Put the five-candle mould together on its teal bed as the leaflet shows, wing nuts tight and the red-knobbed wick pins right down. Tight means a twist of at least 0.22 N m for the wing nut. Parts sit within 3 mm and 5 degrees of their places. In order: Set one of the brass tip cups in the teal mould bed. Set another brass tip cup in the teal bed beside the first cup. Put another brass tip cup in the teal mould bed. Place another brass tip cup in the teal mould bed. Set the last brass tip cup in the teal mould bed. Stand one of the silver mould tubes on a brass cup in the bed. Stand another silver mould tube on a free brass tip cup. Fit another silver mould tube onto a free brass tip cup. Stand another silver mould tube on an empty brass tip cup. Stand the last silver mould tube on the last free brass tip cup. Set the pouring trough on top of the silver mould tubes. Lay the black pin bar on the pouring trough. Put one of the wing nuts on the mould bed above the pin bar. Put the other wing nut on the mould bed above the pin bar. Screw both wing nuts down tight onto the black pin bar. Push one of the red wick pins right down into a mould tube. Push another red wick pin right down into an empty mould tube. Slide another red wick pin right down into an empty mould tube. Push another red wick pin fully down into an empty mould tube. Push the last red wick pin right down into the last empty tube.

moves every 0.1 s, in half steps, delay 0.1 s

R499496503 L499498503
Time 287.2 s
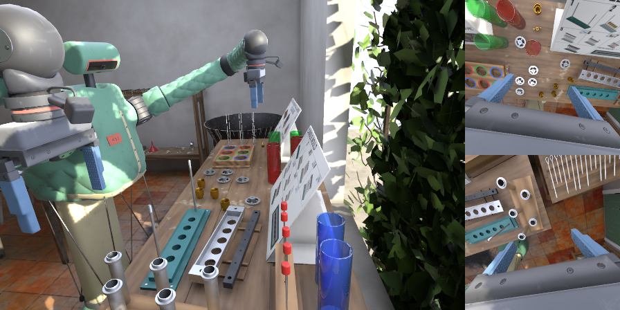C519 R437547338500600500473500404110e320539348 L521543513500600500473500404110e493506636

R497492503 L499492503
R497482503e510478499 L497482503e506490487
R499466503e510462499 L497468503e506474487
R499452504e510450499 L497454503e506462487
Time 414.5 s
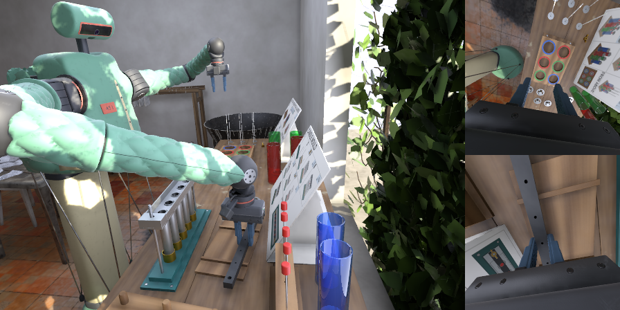C519 R500624413500600500404500528022e397517360 L480539617500600500599500490047e421515724

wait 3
R497480499
R494460500
R482436502
R464418506502498499500e471468489
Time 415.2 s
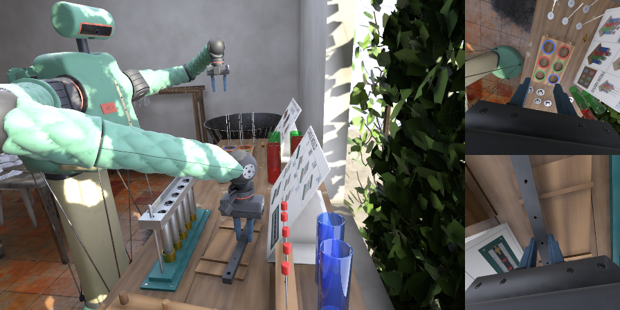C519 R499620413500600500404500528022e396515359 L480539617500600500599500489047e421515724

R447410512502496499500e459466484
R436410515500494500500e453468484
R429410515e448474484
R433412514501496502500e451476487
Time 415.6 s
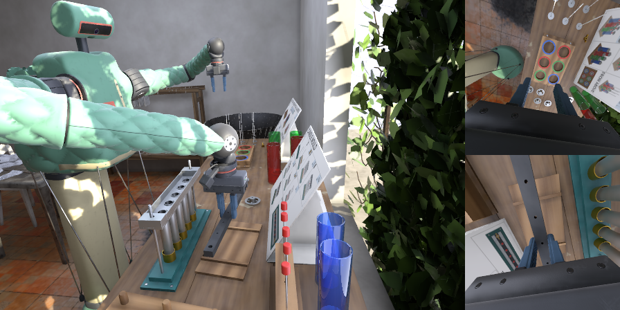C519 R488601416501600500403501525022e385508355 L480539617500600500599500490047e421515725

R434410516501494502500e452472489
R432412517501494502500
R429412515500494500500
R425414517500494500500
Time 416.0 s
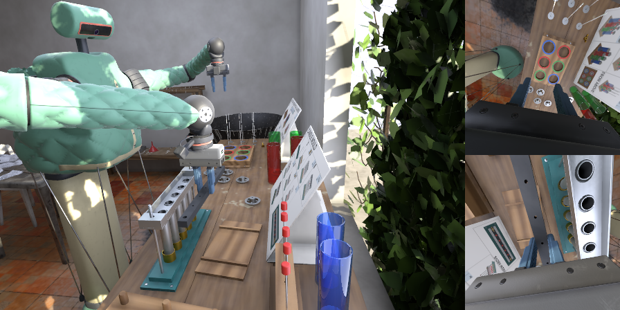C519 R474583420500600500402500522022e372503351 L480539617500600500599500490047e421515724

R422432518501494502500e448490490
R420450519501494502500e451492493
R432476517501494502500
R451500512
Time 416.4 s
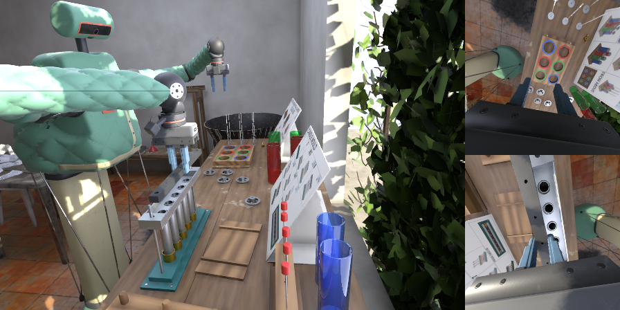C519 R458570424501600500401501517022e358501349 L480539617500600500599500490047e421515724

R473508507
R488510502
hold
hold
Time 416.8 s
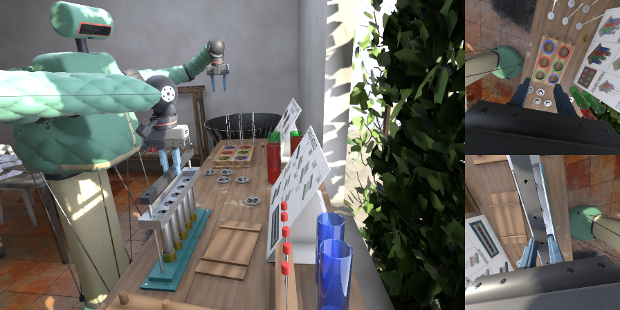C519 R453573425500600500401500516022e354503348 L480539617500600500599500490047e422515724

hold
hold
hold
hold
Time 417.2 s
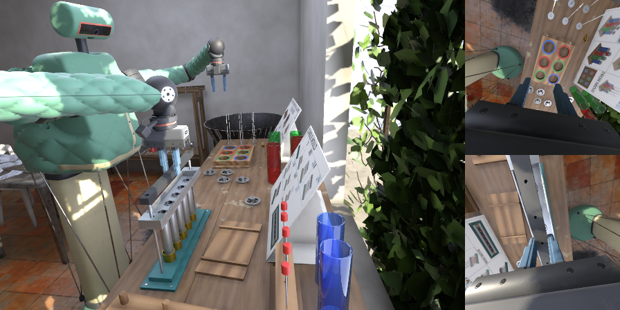C519 R453572425500600500401500516022e353503348 L480538617500600500599500490047e422515724

hold
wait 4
R498502501
R498508501499498498500
R498512501
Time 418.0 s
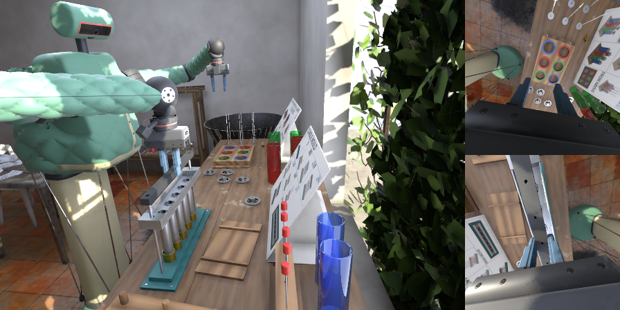C519 R453573425500600500401500516022e354503348 L480538617500600500599500490047e422515724

R496512501500500500500
R496508499
R497504499
hold
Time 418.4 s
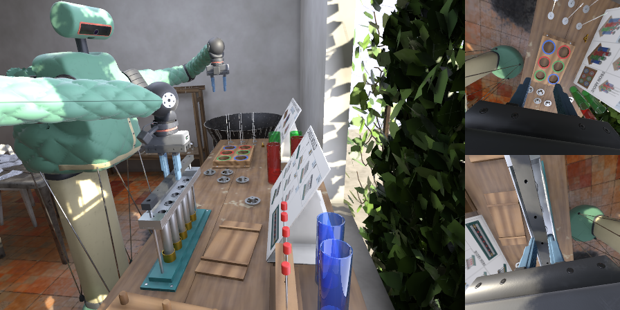C519 R453576425500600500401500516022e354504348 L480539617500600500599500490047e422515724

R498498501
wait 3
R497506499
R497518499
R497522499
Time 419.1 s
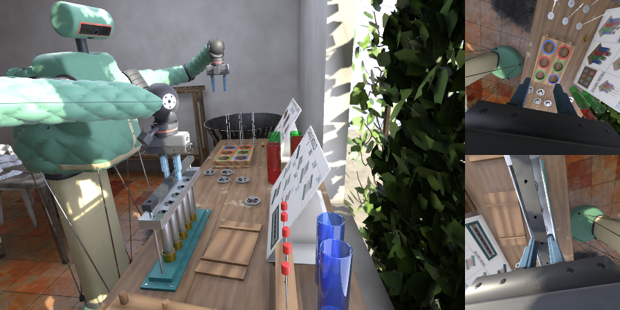C519 R453577425500600500401500516022e354505348 L480539617500600500599500490047e422515724

R498518501
R498512501
R496508499
R496502499
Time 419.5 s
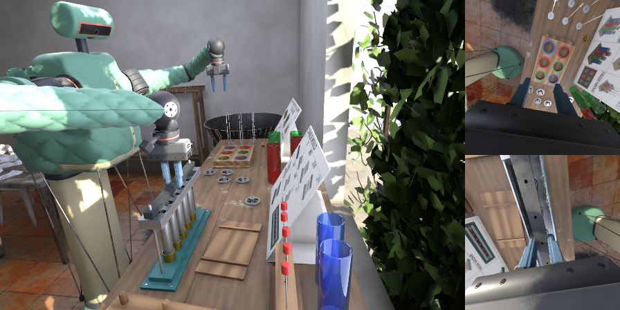C519 R453582425500600500401500516022e355506348 L480539617500600500599500490047e422515724

hold
hold
R498500501500500500514
hold
hold
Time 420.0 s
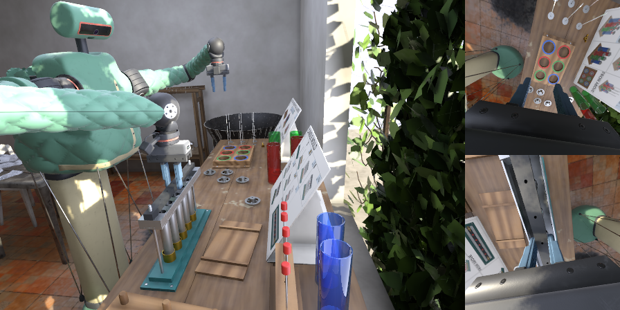C519 R453583425500600500401500516022e355506348 L480538617500600500599500490047e422515724

hold
hold
hold
R497480499e504488501
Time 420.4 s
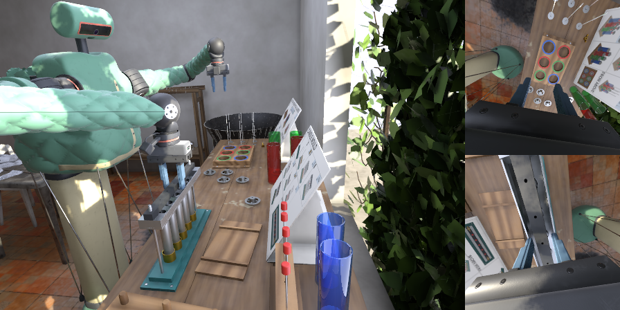C519 R453583425500600500401500516036e355506348 L480539617500600500599500490047e422515724

R501462502e507480502
R519450519500494500500
R541450539500488500518
R563466557500484500500
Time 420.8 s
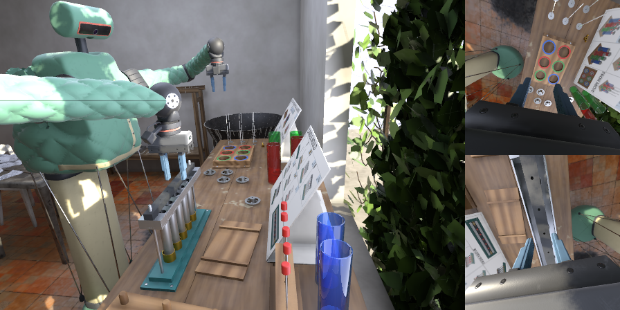C519 R455577427500600500401500514036e357503349 L480538617500600500599500490047e421515724

R575486568500482500500e621466535
R579498573500482500500e628468543
R578498575500480500500e623476545
R575500572501480497500e616486550
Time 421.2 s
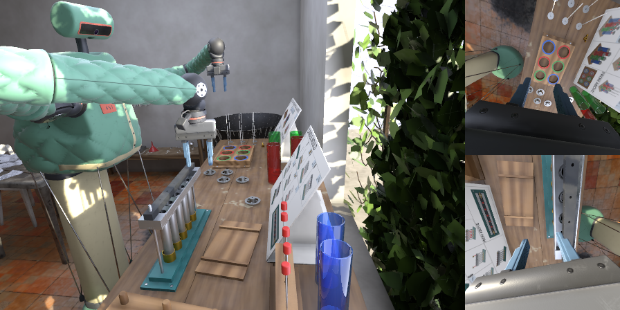C519 R472573442499600499400499500054e380496355 L480539617500600500599500489047e422515724

R577502571501480497500e613490553
R576506569502480499500e613496559
R576510569500482500500e606502559
R579510571499482498500e604504564
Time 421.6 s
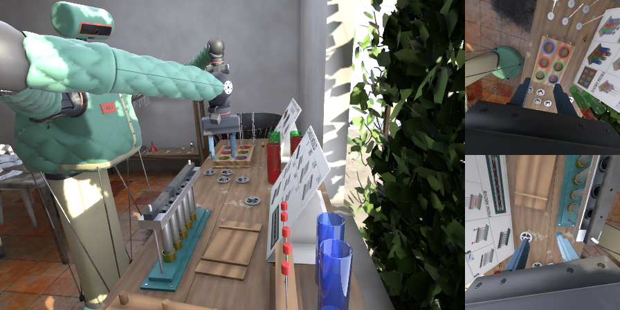C519 R489574458499600500401499485054e403493365 L480539617500600500599500489047e422515724

R579510573501480497500e601508569
R577510571501480497500e593510568
R576510569501480497500e589514571
R575510567500482500500e586516574
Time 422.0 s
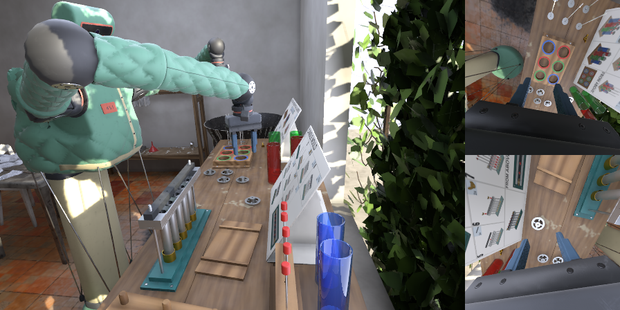C519 R507577474500600500404500471054e423493379 L480539617500600500599500489047e422515724

R576508569500482500500e586518581
R577508571501480497500e583522584
R578510569501480497500e577524584
R579510571499480498500
